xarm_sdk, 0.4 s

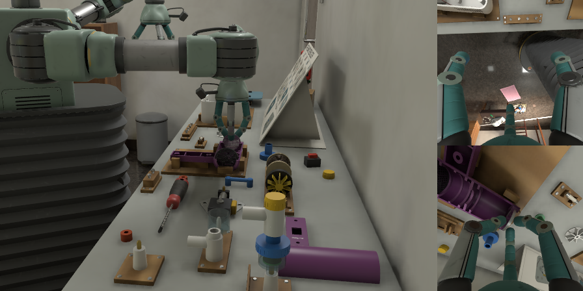R 499 -90 63, -1 -4 -100, 45 89 -4, 16, tips 0 -17 147, 13 8 146, -13 8 147. L 382 244 244, 0 0 -100, 0 -100 0, 142, tips 0 82 147, 71 -41 147, -71 -41 147. Base. Camera 47 -1136 396, 35 88 -31, 93 -37 1
right.set_servo_cartesian([499.5, -90.0, 62.8, -177.5, 0.5, 153.4])
right.set_gripper_position(96)
right.move_thumb(0.0, -16.8, 146.7)
right.move_index(13.4, 8.1, 146.2)
right.move_middle(-13.4, 7.9, 146.8)
left.set_servo_cartesian([381.7, 244.0, 243.9, 179.9, 0.1, 0.0])
left.set_gripper_position(850)
left.move_thumb(0.0, 82.0, 146.6)
left.move_index(71.1, -41.0, 146.5)
left.move_middle(-71.1, -41.0, 146.5)
base.move(0.0, 0.0, 0.0)

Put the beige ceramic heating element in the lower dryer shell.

right.set_servo_cartesian([499.4, -92.3, 98.7, -177.4, 0.4, 154.9])
right.set_gripper_position(334)
right.move_thumb(0.0, -38.2, 146.6)
right.move_index(33.6, 18.8, 146.2)
right.move_middle(-33.7, 19.6, 146.8)
left.set_servo_cartesian([381.7, 244.1, 243.9, 180.0, 0.1, 0.0])
